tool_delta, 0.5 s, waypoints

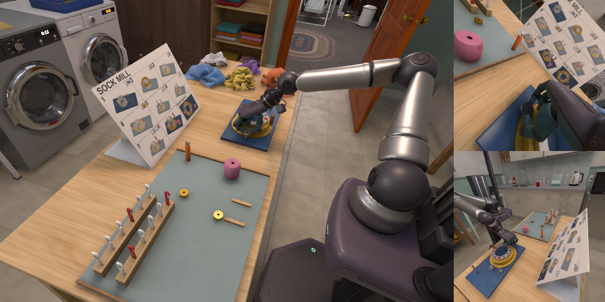R 117 577 746, 0 100 0, -100 0 4, 16, tips 17 24 107, 18 65 108, 6 45 64, -10 43 57, -22 41 52. Base. Camera 624, 5 67 74, 100 -7 0

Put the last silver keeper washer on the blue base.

R500503503500503500485t499502498i501494497m500500500r500500500l500500500 B500500500
